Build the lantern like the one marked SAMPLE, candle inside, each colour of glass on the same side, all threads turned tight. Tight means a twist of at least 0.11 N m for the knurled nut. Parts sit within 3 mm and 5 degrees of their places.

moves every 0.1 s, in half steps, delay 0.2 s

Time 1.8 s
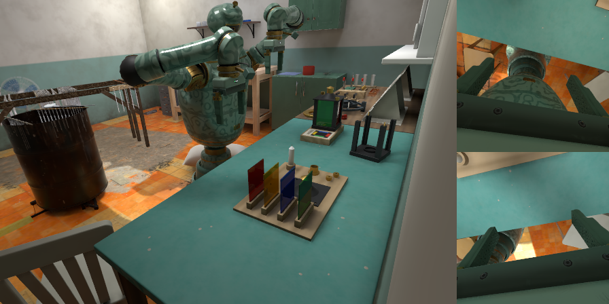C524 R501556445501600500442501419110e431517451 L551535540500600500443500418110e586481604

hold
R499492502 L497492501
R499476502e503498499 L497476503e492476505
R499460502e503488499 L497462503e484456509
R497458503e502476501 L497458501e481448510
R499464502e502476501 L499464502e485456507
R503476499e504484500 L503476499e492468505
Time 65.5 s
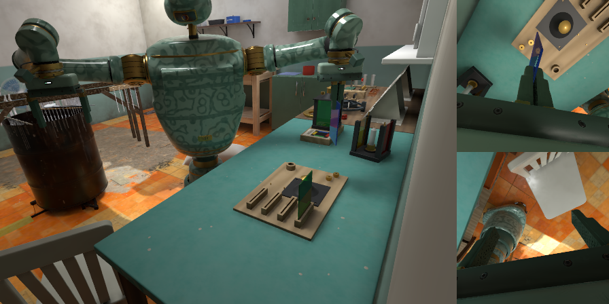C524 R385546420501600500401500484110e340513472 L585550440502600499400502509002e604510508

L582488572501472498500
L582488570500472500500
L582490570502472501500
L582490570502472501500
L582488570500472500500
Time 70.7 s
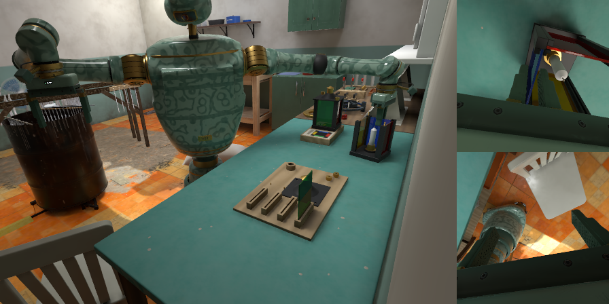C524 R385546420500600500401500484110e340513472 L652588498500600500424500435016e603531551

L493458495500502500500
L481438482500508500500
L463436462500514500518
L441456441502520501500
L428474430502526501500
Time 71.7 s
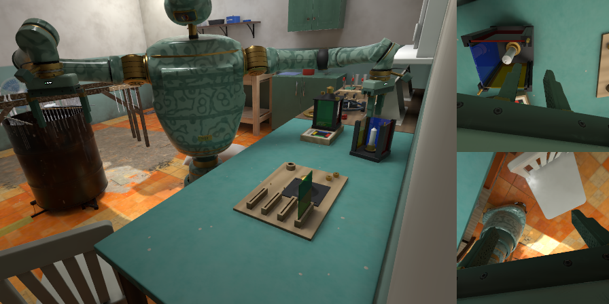C524 R385546420500600500401500484110e340513472 L629571475501600500409501459034e606523542

L424500424500528500500
L422500423499528502500e502472434
L422500423497528501500
L424500424498528499500
L423502426500528500500
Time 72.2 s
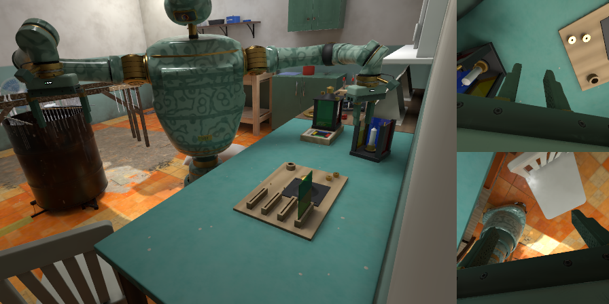C524 R385546420500600500401500484110e340512472 L608572453501600500401501486034e607517524

L424502424500528500500
L424500424498528499500
L425500427497528501500
L424500424497528501500
L426500425498528499500e456466415
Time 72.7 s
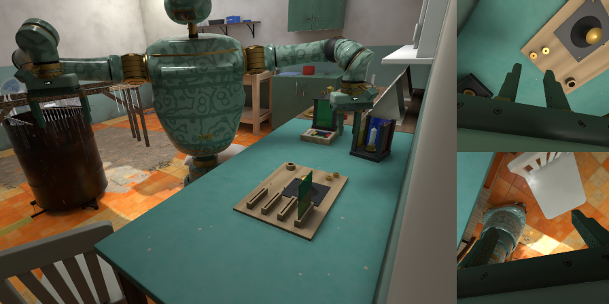C524 R385546420500600500401500484110e340512472 L587572432502600500401502513034e601513500

L426500425498528499500
L426496425498528499500
L424500424500528500500
L426502425498528499500
L429508428498528499500
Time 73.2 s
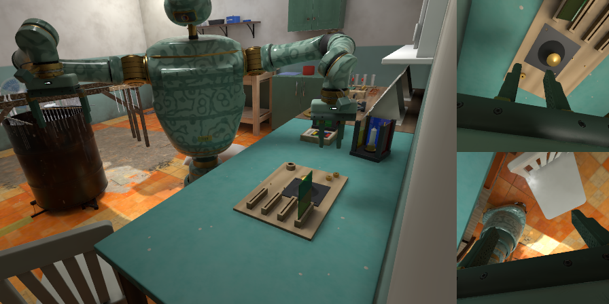C524 R385546420500600500401500484110e340513472 L566572411502600499408502539034e586509477

L432512431498526499500
L446518445498520499500
L468520466498512499500
L487516482
L498506495
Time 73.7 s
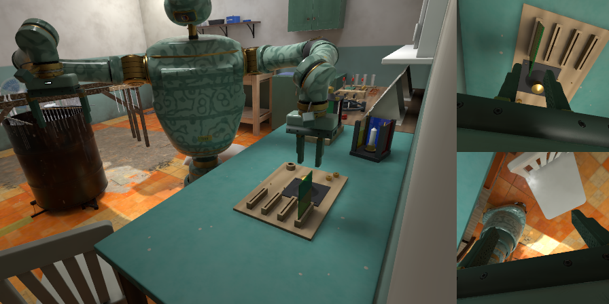C524 R385546420500600500401500484110e340513472 L548576393502600499419502559034e569514462

hold
hold
hold
L502512501
L504528500
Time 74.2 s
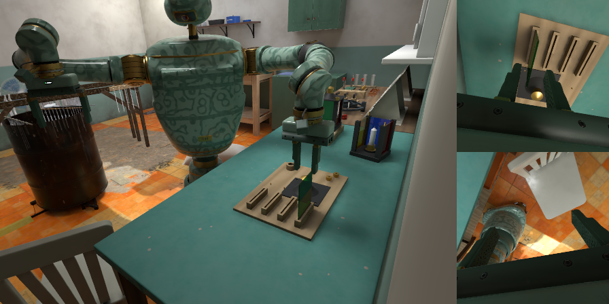C524 R385546420500600500401500484110e340513472 L547578392502600499420503560034e568515461

L504540501
L502542501498500499500
L502534501
L502522501
hold
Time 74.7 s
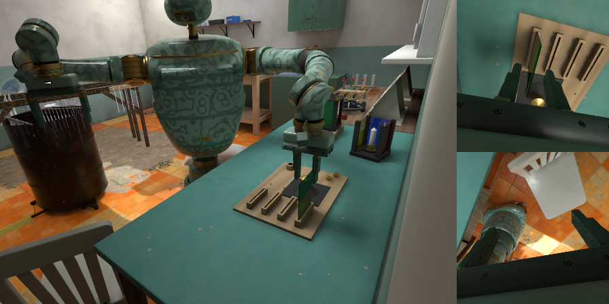C524 R385546420500600500401500484110e340513472 L548587392503600498420503560034e568520461

L500502500
hold
L499498502500500500466
hold
hold
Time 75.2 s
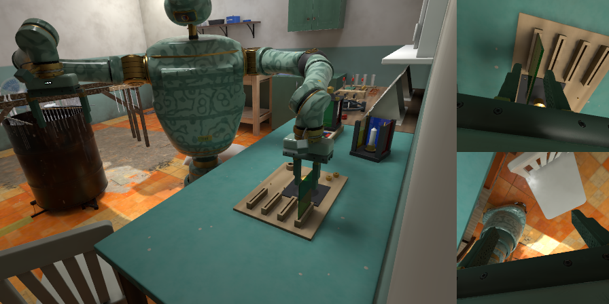C524 R385546420500600500401500484110e340513472 L548589392503600498420503559008e568521461

L500500500
hold
hold
L499486502
L499470502e501476503
L504452506500496500500
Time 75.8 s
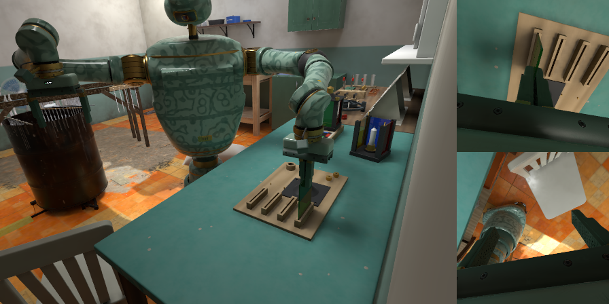C524 R385546420500600500401500484110e340513472 L548588392503600498420503560002e568520461

L511444517500492500500
L534448539500486500500
L555456557502478501500
L565464570501472503500
L568468573501468503500
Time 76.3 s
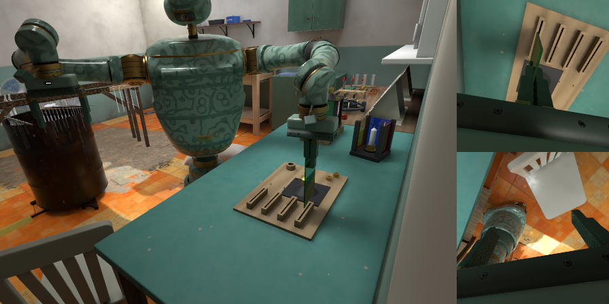C524 R385546420501600500401500484110e340513472 L555575399503600498414504550002e578511468

L570472574502468501500
L570474574502468501500
L570474574502468501500
L570476576502470501500
L570476576502470501500
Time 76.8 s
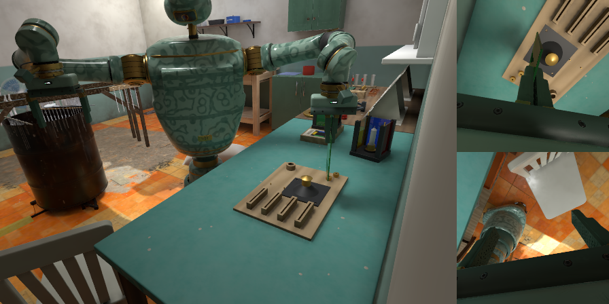C524 R385546420501600500401500484110e340513472 L576567421502600498402502520002e595507489

L572476575502468501500
L570474574502468501500
L570474574502468501500
L570476574502468501500
L572476575502468501500
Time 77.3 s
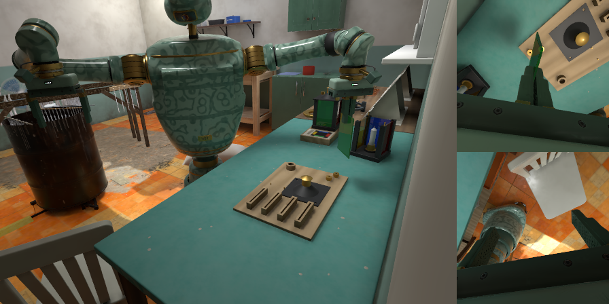C524 R385546420501600500401500484110e340513472 L593561439501600499400501493002e604508511

L570476574502468501500
L570476574502470501500
L572476575500468500500
L572476575500468500500
L570478574502468501500
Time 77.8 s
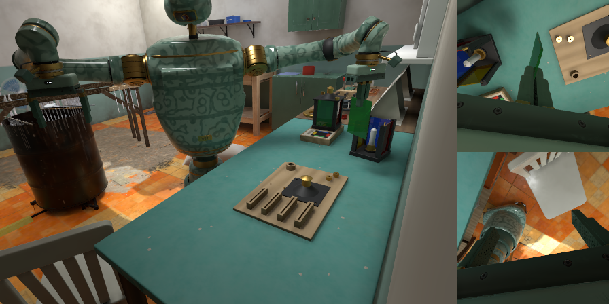C524 R385546420501600500401500484110e340513472 L613554460500600499407500464002e607516531

L570480574502468501500
L567486571503470499500
L561494564503472499500
L544504547502480501500
L526512527500488500500
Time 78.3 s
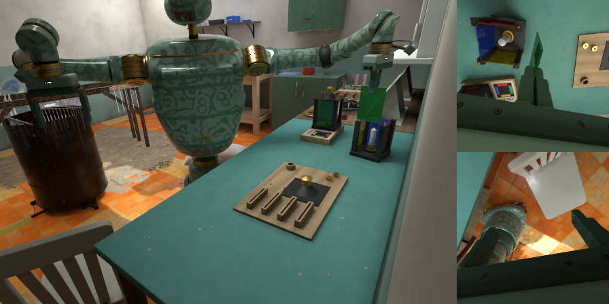C524 R385546420500600500401500484110e340513472 L630550479500600500421499439002e606523541

L511508511
hold
hold
L499500502
L501504503
L502506501
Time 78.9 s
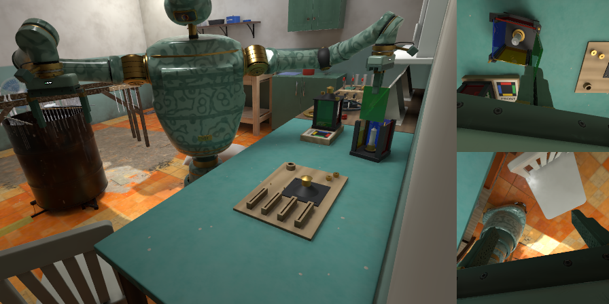C524 R385546420500600500401500484110e340513472 L634552482500600500424499435002e606525543

L500508500
L499508502
L499510502
L500510500
L500508500
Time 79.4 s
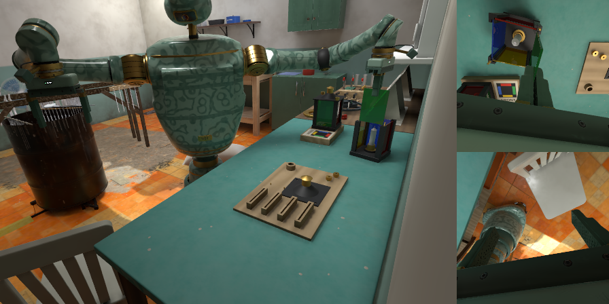C524 R385546420500600500401500484110e340513472 L634555482500600500424500435002e605525544

L499506502
L499504502
hold
hold
hold
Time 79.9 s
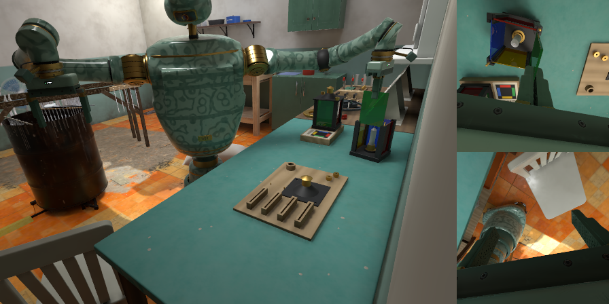C524 R385546420500600500401500484110e340513472 L634557482500600500424499435002e605526544

L500510500
L500526500
L499544502
L499558502
L500564500
L500566500e495524509
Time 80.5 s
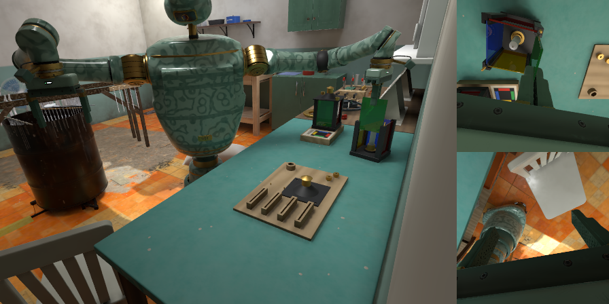C524 R385546420500600500401500484110e340513472 L634566482499600500424500435002e605528546

L499566502
L499564502
L499552502
L500534500e501492503
L500522500
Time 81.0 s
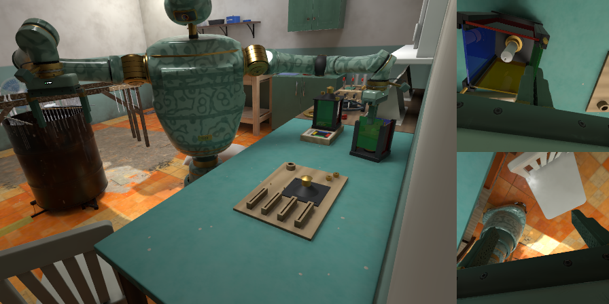C524 R385546420500600500401500484110e340513472 L634584482500600500424500435002e604532548

L500514500
L500506500
hold
hold
L499502502500500500514
hold
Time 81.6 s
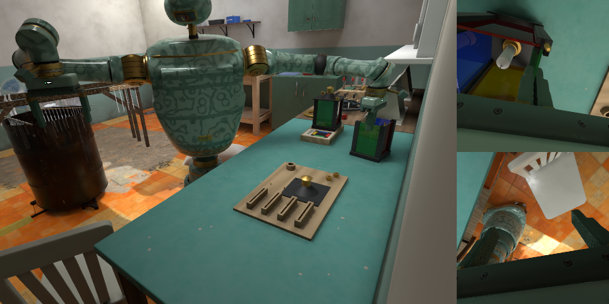C524 R385546420500600500401500484110e340513472 L634587482500600500424500435002e604531548

hold
hold
L500496500
L500484500
L498468499
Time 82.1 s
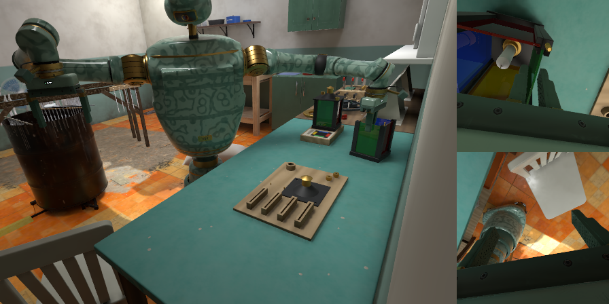C524 R385546420500600500401500484110e340513472 L634587482500600500424500435016e604531548

L486450491
L470440478500498500500
L445456460502496501500
L427482444502494501540
L419502437500492500540
